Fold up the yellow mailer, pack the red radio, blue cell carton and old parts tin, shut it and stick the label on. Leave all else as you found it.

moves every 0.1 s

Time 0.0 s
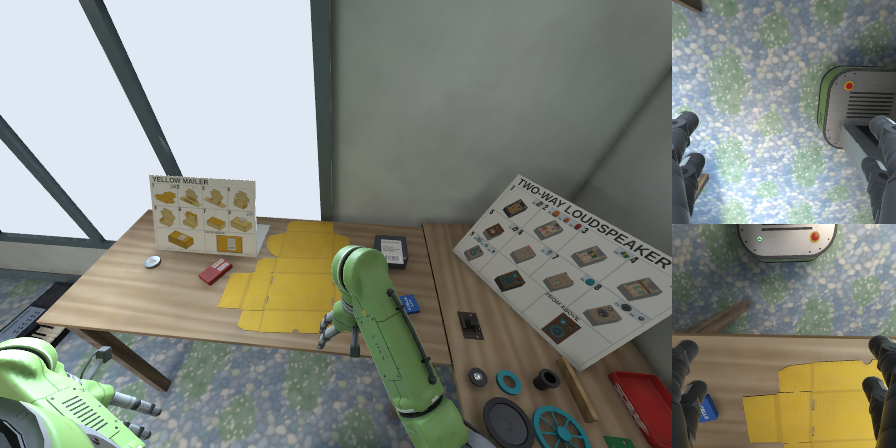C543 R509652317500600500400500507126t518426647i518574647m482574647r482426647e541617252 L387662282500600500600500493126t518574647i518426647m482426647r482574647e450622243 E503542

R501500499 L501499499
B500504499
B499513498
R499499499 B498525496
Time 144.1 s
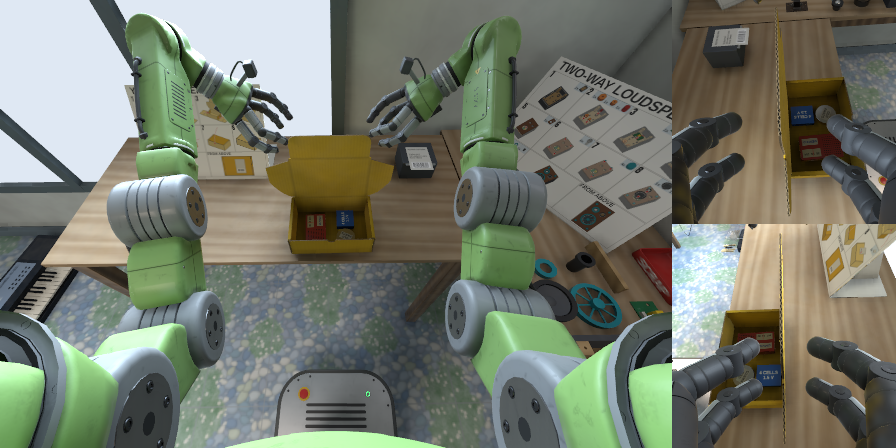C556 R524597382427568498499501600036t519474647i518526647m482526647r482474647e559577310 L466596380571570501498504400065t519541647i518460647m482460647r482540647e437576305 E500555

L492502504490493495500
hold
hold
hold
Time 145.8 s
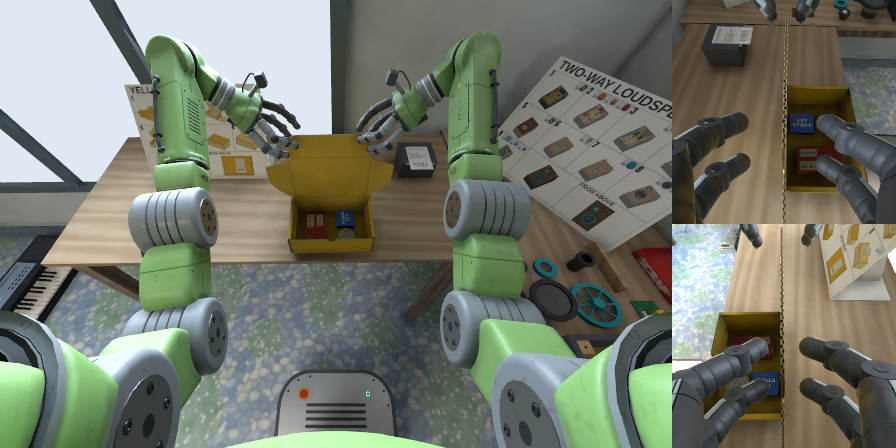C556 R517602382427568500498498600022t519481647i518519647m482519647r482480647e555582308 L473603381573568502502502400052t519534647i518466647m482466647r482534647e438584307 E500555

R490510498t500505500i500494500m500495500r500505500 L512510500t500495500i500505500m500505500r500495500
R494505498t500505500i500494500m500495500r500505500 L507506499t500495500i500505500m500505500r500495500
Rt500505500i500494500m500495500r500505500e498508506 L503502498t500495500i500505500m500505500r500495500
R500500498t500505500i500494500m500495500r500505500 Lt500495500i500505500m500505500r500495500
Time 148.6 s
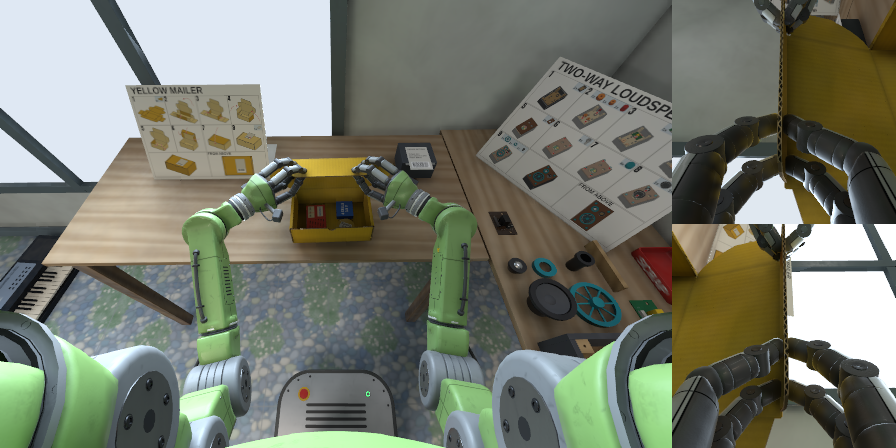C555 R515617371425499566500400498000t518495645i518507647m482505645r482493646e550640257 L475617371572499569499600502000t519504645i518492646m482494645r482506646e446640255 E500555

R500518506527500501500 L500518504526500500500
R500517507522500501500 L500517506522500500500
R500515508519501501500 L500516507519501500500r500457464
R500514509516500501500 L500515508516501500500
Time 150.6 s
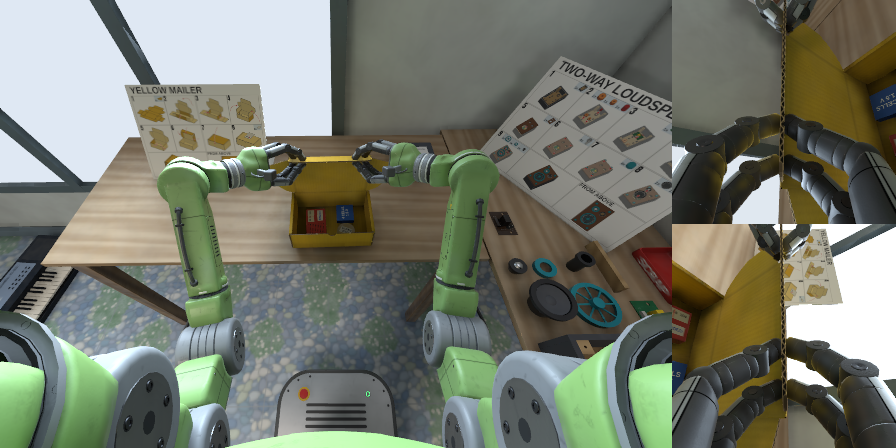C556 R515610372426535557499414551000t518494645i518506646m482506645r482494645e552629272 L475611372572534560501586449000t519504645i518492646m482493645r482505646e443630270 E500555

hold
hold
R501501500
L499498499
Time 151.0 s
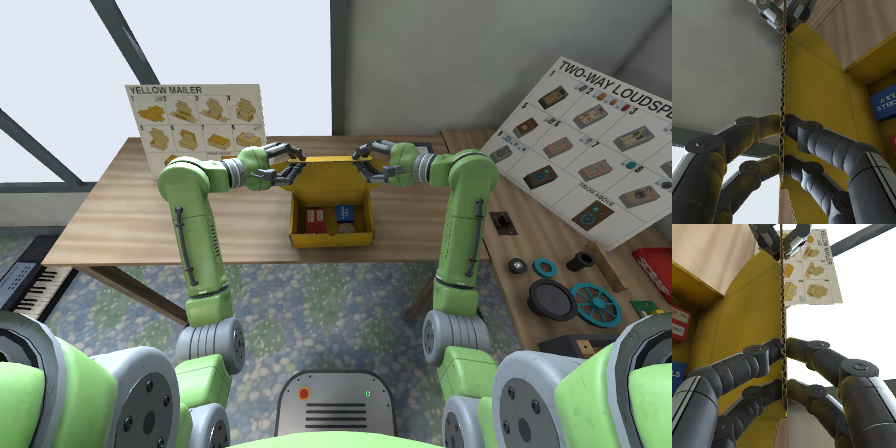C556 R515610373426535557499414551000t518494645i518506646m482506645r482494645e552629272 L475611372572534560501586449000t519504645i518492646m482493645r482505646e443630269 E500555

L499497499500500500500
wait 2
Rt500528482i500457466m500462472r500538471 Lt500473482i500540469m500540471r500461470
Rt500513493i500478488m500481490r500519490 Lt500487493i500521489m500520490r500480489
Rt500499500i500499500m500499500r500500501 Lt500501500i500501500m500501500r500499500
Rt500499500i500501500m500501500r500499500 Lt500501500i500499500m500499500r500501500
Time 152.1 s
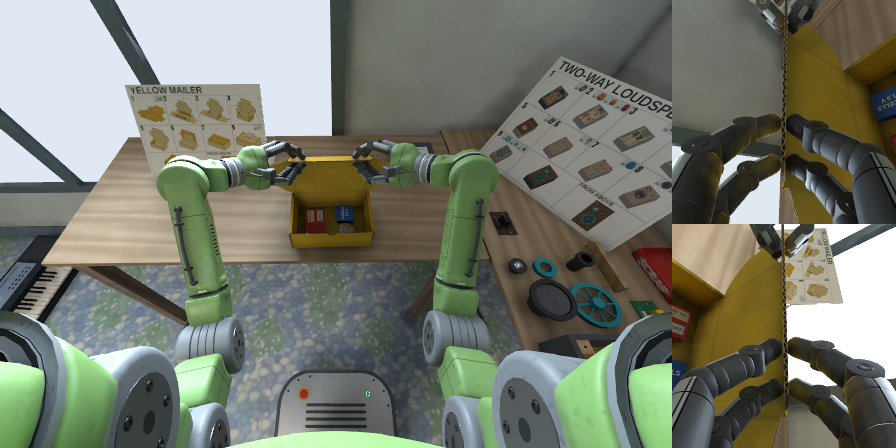C556 R515611373426535557499414551003t518491645i518510647m482510645r482491646e552629272 L475610372572534560501586449003t519508646i518489646m482490646r482509647e443630270 E500555

Rt500484501i500518499m500518501r500485501 Lt500519500i500485500m500485500r500519498
Ri500515500m500514501r500486501 Lt500515501i500488501r500516500
Ri500508501m500508501 Li500492500r500509500
Ri500501500 Lm500497501r500502501
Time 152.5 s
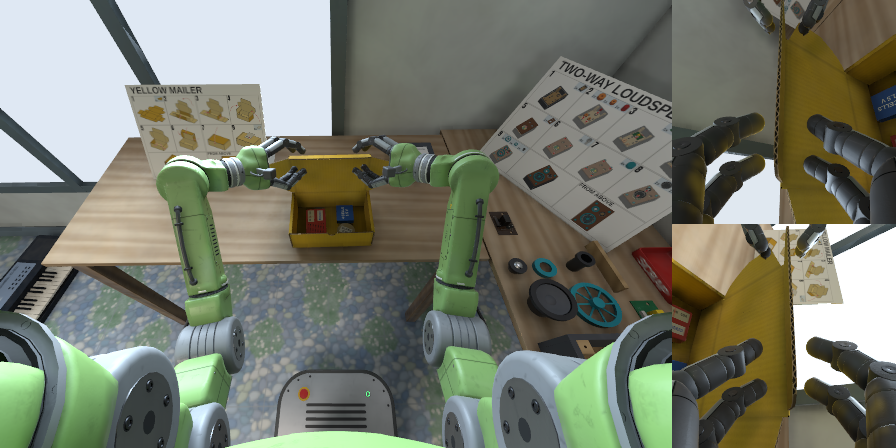C556 R515611373426535557499414551033t518476646i518525646m482524646r482478647e552629272 L475610372572534560501586449032t519525646i518477647m482477646r482525646e443630270 E500555

hold
Ri500499500
Lt500499500
R502499498 L499499498
R504498496 L496498496
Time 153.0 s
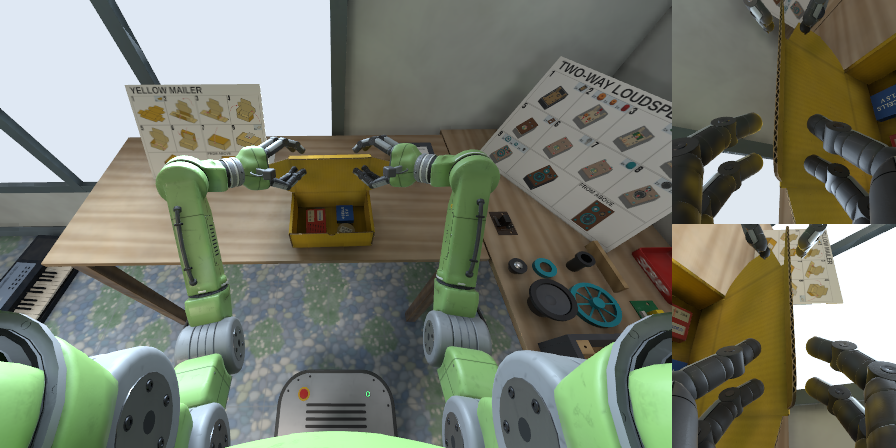C556 R516611372426535557499414551034t518475646i518525647m482525647r482475647e552629272 L475610372572534560501586449034t519525647i518475646m482475647r482525647e443630270 E500555

R509495492 L491495492
R514492488 L487493487
R518491487502498498500 L483492485502502503500
R521492489505496494500 L480492487504505506500
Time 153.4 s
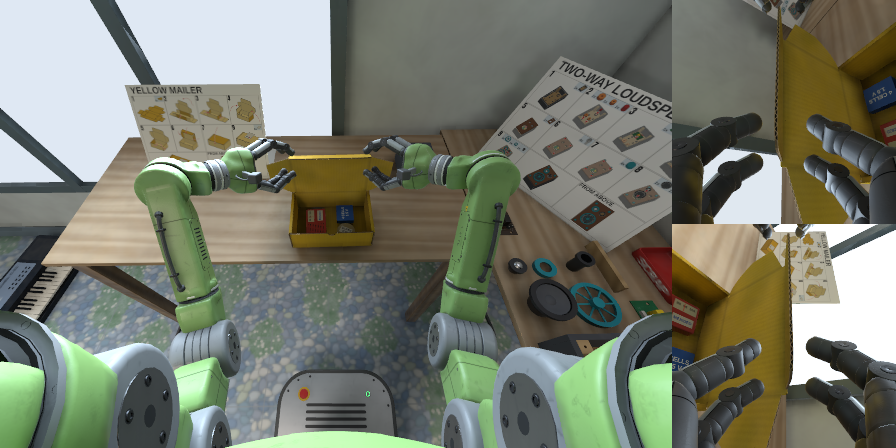C556 R523608368426535557496413549034t518475646i518525647m482525647r482475647e554629270 L468608367572535560498587451034t519525647i518475646m482475647r482525647e442629268 E500555

R523495495511490488500 L478493493509510512500
R525496501517484481500 L476496499515516520500
R525498506520479476500 L474499503519521525500
R525499507522476475500 L473499504521524526500
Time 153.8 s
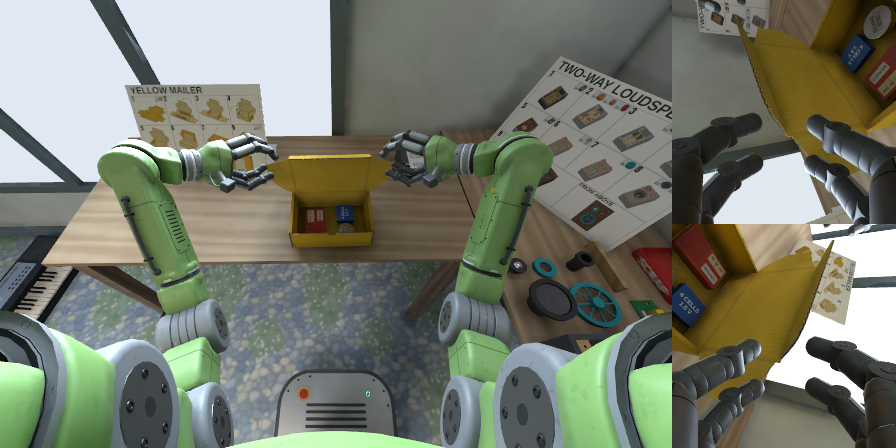C556 R533607368424544547460411519034t518475646i518525647m482525647r482475647e560625278 L457607366574544550461590479034t519525647i518475646m482475647r482525647e436625275 E500555

R526498507523474476500 L474498504522525526500
R526498506523473477500 L475498504522526525500
R520501507523472478500 L480501506521528523500
R514504510523471479500 L487505509521529522500
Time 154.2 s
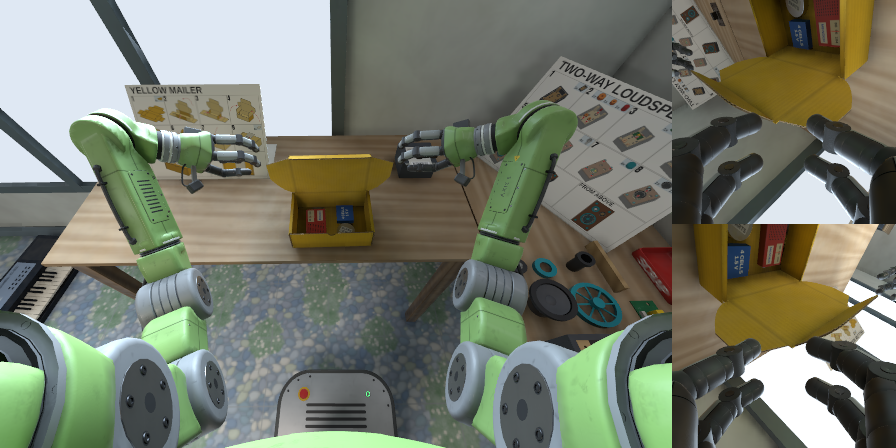C556 R543607371424557533435432466034t518475646i518525647m482525647r482475647e567616290 L448607369574556536434568530034t519525647i518475646m482475647r482525647e428617287 E500555

R506510514523470481500 L495511512521530521500
R498514516522469483500 L502514515521531519500
R494516516522467484500 L505516517521532517500
R493517516522467486500 L506517517521533515500
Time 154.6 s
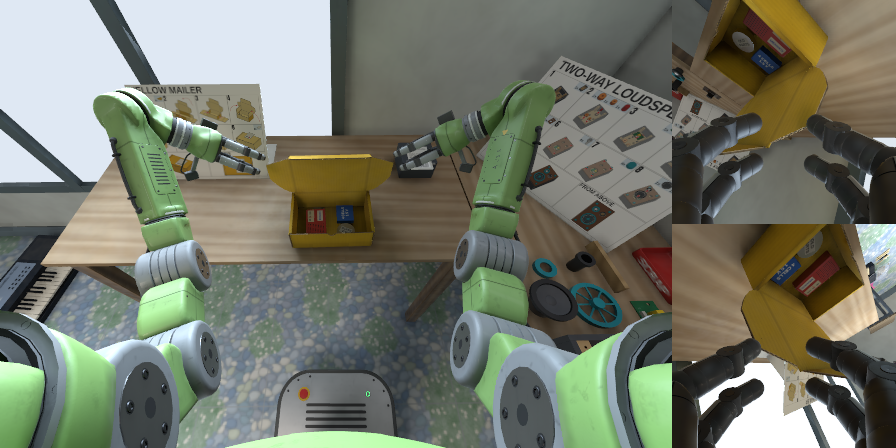C556 R543614378428567516451467419034t518475646i518525647m482525647r482475647e567608301 L448615376572567520447533578034t519525647i518475646m482475647r482525647e427610298 E500555

R492517516522467488500 L506517517521533514500
R492517516521466489500 L506516516521533512500e505481522
R493514513518471492500e496489514 L505513513518529510500e505479517
R495510509514478494500 L504510509514523507500
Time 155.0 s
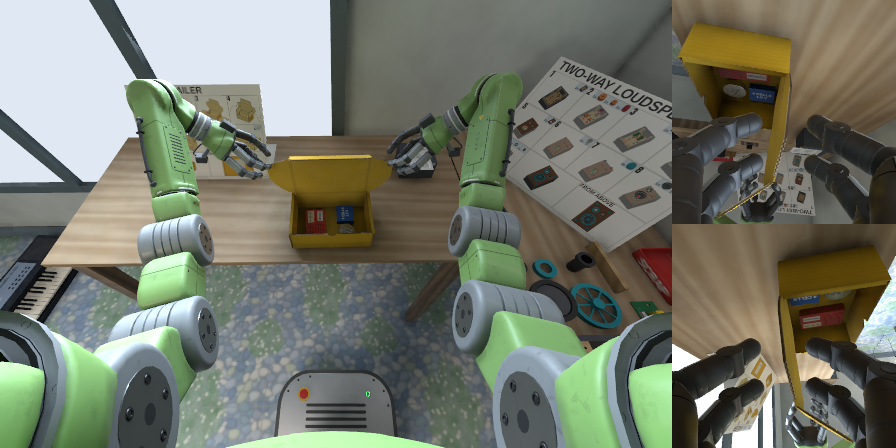C556 R540622385433574503493498400034t518475646i518525647m482525647r482475647e565602311 L451622382567574507488502599034t519525647i518475646m482475647r482525647e429602307 E500555

R498506504509487496500 L503505504508513504500
R499501500504495499500 L501501500503504502500
hold
R500498498
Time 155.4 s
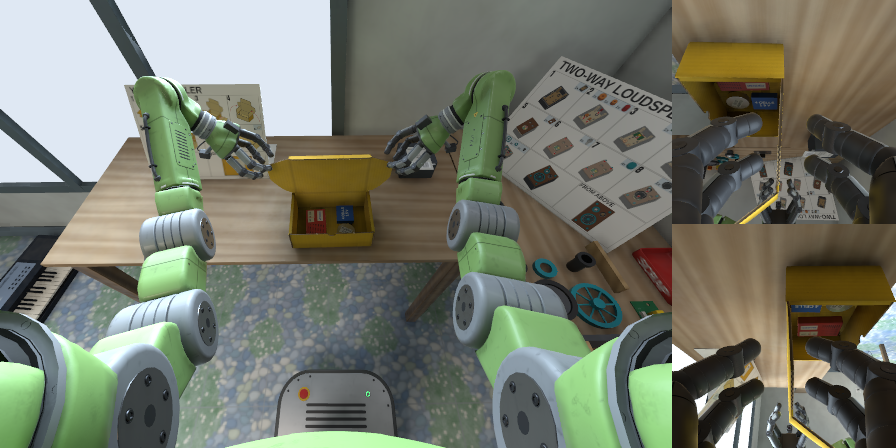C556 R540623386434575502502504400034t518475646i518525647m482525647r482475647e564600313 L451623383566575505496497600034t519525647i518475646m482475647r482525647e429601309 E500555

hold
L500499499
hold
hold
R500498497
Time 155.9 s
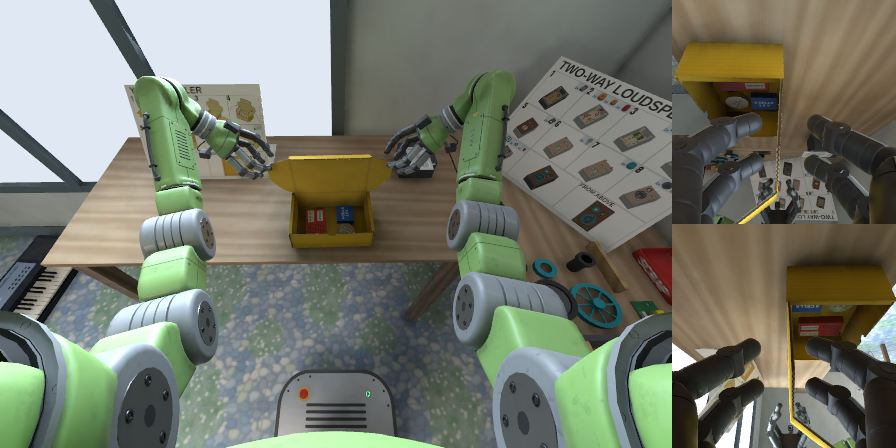C556 R540623386434575502501504400034t518475646i518525647m482525647r482475647e564600313 L451623383566575505496497600034t519525647i518475646m482475647r482525647e429601309 E500555

hold
R501498497
hold
R500499498
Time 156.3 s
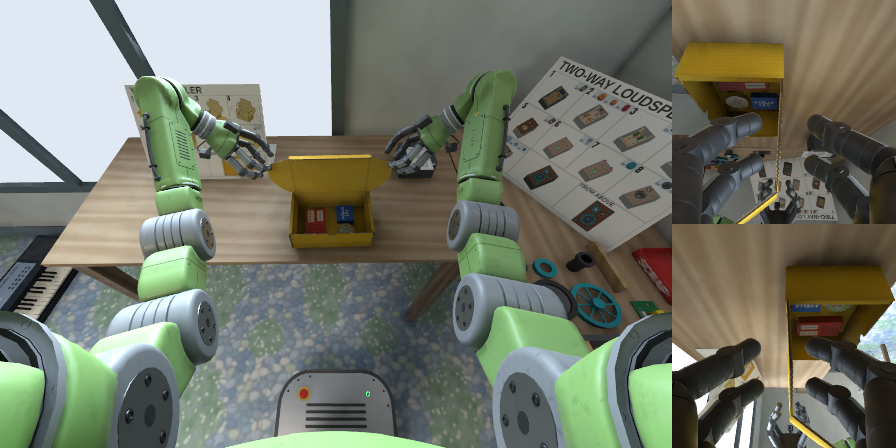C556 R540623386434575502501504400034t518475646i518525647m482525647r482475647e564600313 L451623383566575505496497600034t519525647i518475646m482475647r482525647e429601309 E500555

R498501498t500503500i500496500m500496500r500504500 L502500498t500496500i500503500m500505500r500496500
R495504498t500504500i500495500m500495500r500505500 L505504499t500495500i500504500m500506500r500495500
R492508498i500495500m500495500r500505500 L508508500t500495500i500504500r500495500
R488512499499500499500t500504500i500495500m500495500r500505500 L511512500500501500500t500495500i500504500m500506500r500495500
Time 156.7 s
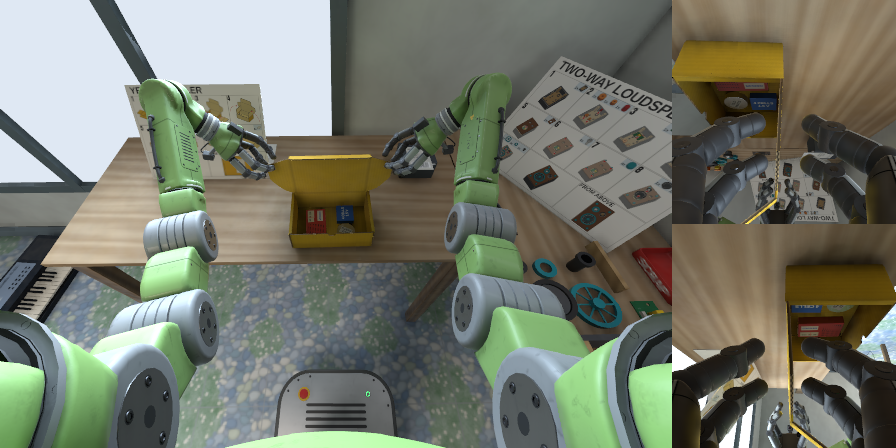C556 R538625386434575502501503400027t518479646i518521647m482521647r482479647e563602313 L453625384565575505496497600026t519520646i518478646m482480647r482521647e431603310 E500555

R486515499t500504500i500495500m500495500r500505500 L514515500t500495500i500504500m500506500r500495500
R485515499499499500500i500495500m500495500r500505500 L513515500499501500500t500495500i500504500m500506500r500495500
R488513498t500504501i500495500m500495500r500505500 L511512500t500495500i500504500m500506500r500495500
R492507498t500504501i500495500m500495500r500505500 L507507500t500495500i500504500m500506500r500495500
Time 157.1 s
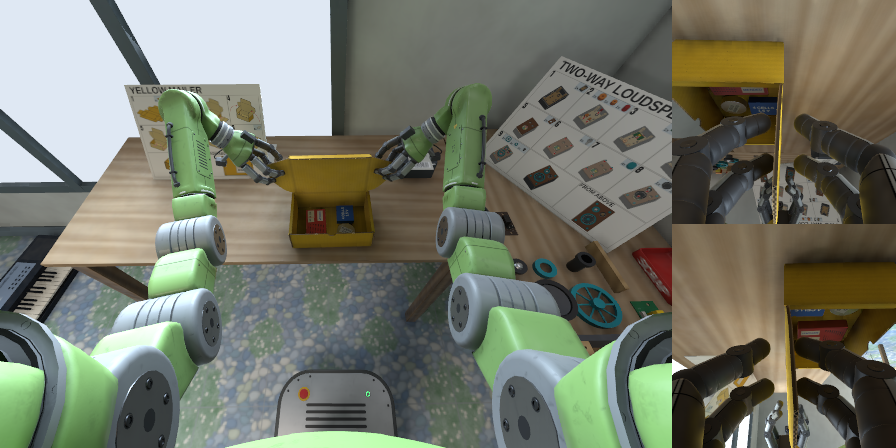C556 R532632386435576500502501400017t518483646i518515647m482516647r482484647e560605312 L458632384566575503497498600016t519514646i518482646m482486647r482516647e433606310 E500555

R496502498t500504500i500495500m500495500r500505500 L504502499t500495500i500504500m500506499r500495500
R499500498t500506500i500494500m500495500r500505500 Lt500495500i500504500m500501499r500495500
Rt500506500i500494500m500494500r500505500 Lt500495500i500504500r500495500
Rt500505500i500494500m500494500r500505500 Lt500495500i500504500m500499500r500495500
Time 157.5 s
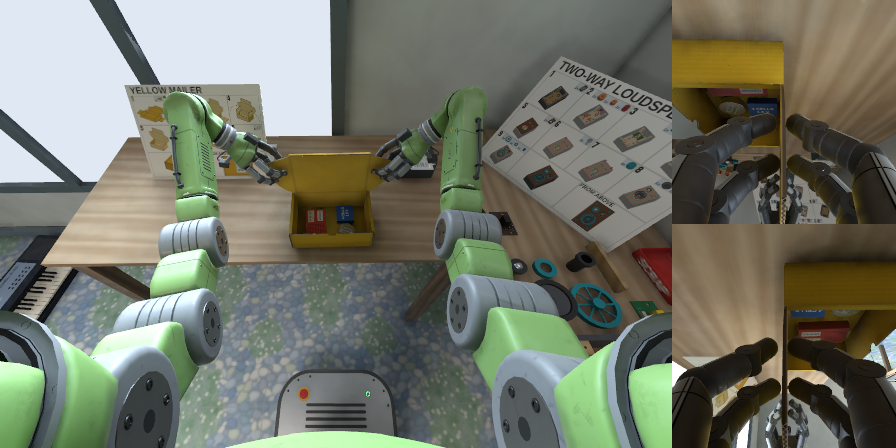C556 R531633386435576500502502400005t518489647i518510647m482510647r482490647e559606312 L459633385566575503497498600005t519508647i518487646m482489646r482510647e434607310 E500555

R500499498500502500500t500506500i500499500m500494500r500505500 L500499498500498500500t500496500i500504500r500495500
R499500495501507500500t500503499i500495498m500496498r500504498 L501500495501493500500i500505500r500495500
R499500492502513501500t500516492i500477487m500477487r500522488 L502500492502487499500t500498499i500502499m500503499r500497499
R498500489502520501500t500526482i500461472m500461471r500537473 L503500489502481499500t500485492i500521489m500522489r500479488
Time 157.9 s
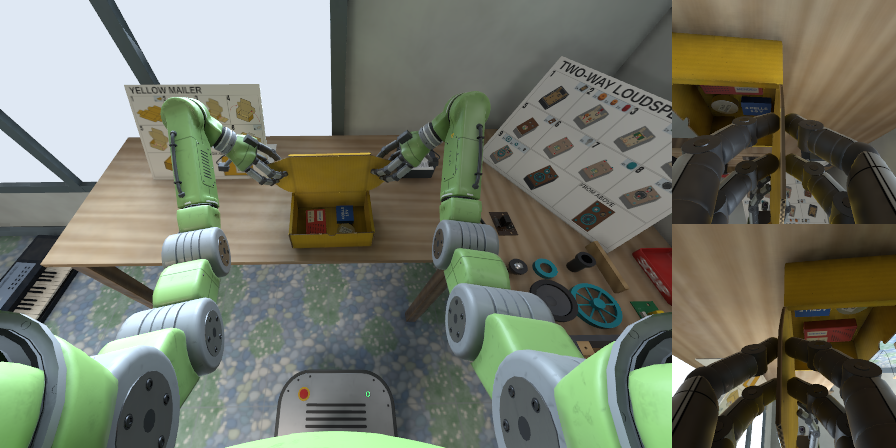C556 R531633385435575508492503400000t518493647i518507646m482508647r482493646e559612308 L459633383565575512486497599000t519506647i518490647m482489647r482506647e434612305 E500555

R497500487502525501500t500532477i500456464m500455463r500542465 L504500487502476499500t500473482i500536475m500537475r500464473
R496500486502526502500 L504500487503474498500t500467475i500543466m500544465r500458464
R496500487503526503500i500458466m500457465 L505500487503474498500t500468476i500541468m500543467r500460466
R495500488503526503500r500541467 L506500489503474497500
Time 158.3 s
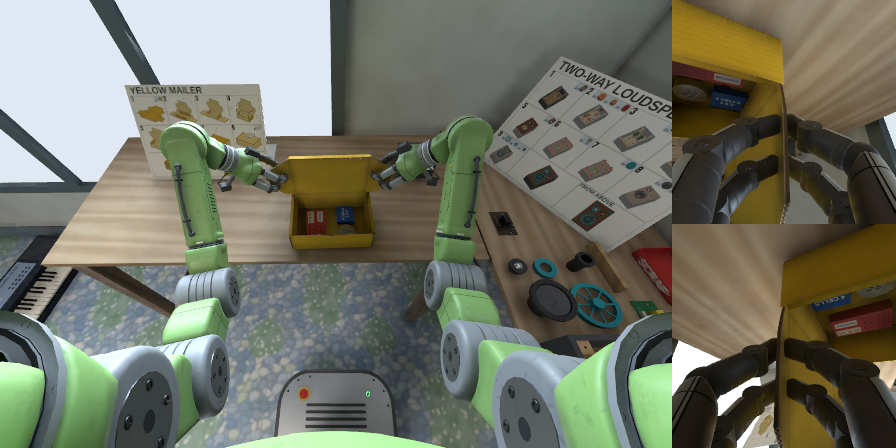C556 R530633381442573535455506411000t518494646i518505645m482506646r482494645e556627293 L460633379556573538451493587000t519504645i518492645m482491645r482503645e439626290 E500555

R494501488503526503500 L507501490503473497500t500469478i500541469
R492501489503526503500 L508501490503473497500
R491501490503526504500 L509501491503474496500
R491502491503526504500 L510501492504474496500
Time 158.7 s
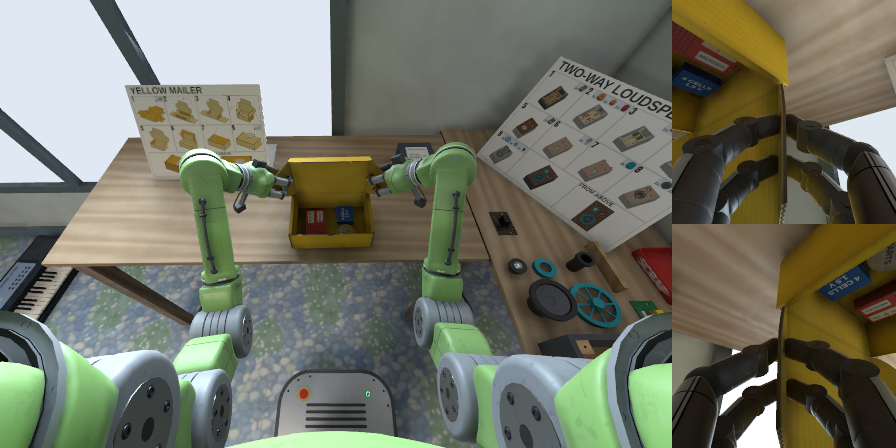C556 R528634377458570558423507436000t518494646i518506645m482506646r482494645e550636279 L463634376539569561420493560000t519504645i518492645m482491645r482503645e445635276 E500555

R490502491504527504500 L510502492504474496500
R490502492504526505500 L511502493504474495500
R489502494504526505500 L511502495504474495500
R489502495504526505500 L511502496504474495500
